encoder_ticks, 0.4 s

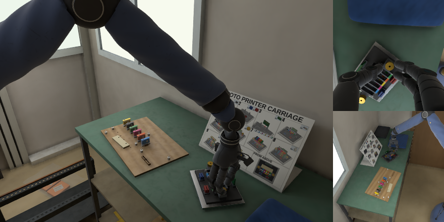R joints 33 134 -113 85 -20 40 -46, -187 -1044 85, -1 1 -100, -27 96 1, 27, tips 0 -25 177, 15 24 178, -15 24 178. Torso joints 626. Base. Camera -691 -567 736, 79 -39 -47, -45 -89 -1
2420,3568,762,3014,1816,2502,1529,27,0,-25,177,15,24,178,-15,24,178,626,0,0,2048

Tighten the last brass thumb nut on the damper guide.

2310,3533,713,3024,2019,2510,1062,27,0,-26,177,15,23,178,-15,24,178,627,0,0,2048
